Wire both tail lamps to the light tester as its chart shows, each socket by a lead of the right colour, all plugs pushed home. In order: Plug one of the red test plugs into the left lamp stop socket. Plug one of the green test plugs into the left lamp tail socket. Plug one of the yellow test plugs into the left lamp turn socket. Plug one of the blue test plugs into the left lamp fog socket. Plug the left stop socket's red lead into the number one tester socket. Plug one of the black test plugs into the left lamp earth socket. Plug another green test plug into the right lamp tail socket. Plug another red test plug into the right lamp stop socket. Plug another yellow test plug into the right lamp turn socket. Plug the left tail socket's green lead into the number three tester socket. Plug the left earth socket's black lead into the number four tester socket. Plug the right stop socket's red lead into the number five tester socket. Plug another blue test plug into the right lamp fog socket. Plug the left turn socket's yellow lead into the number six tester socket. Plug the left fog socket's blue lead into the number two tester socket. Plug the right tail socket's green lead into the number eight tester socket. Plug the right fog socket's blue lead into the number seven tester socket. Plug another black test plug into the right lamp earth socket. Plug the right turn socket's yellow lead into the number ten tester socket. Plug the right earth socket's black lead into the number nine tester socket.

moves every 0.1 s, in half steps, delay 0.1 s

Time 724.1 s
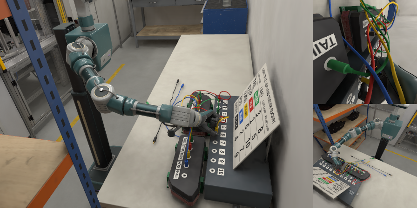C534 R551672447576562478520510597011t518528607i518565608m506543570r490540565l479539558e435628460

Rt500501499
R500498504m499501505
hold
Ri500499500
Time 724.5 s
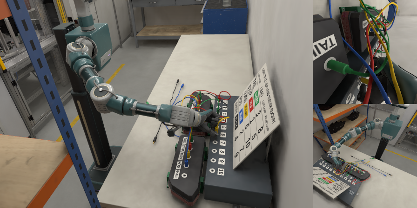C534 R551671447576561478520510597011t518528606i518566608m506543574r490540568l478539560e435627460

Rm500501503
Rr499500500
Rm500501502r500500499
Rm500501501
R500492500504500500500r500501499
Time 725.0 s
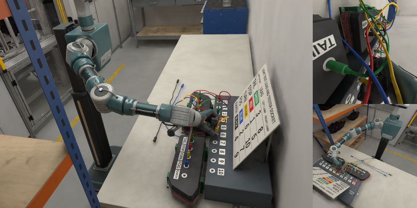C534 R551671447576561478520510597011t518529606i518565608m506544576r490540568l478539560e435627460

R502480499510500498500i499501500r500501499e515490505
R504472499513500499500m500500499
R502472499513500499500r500500499
R498482501508500499500m500499498
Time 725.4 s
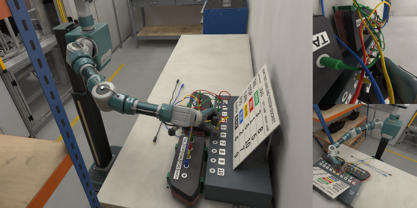C534 R552668447576563483520503598011t518529606i517566608m506545576r490541566l478539560e437626461

R496490501
hold
hold
hold
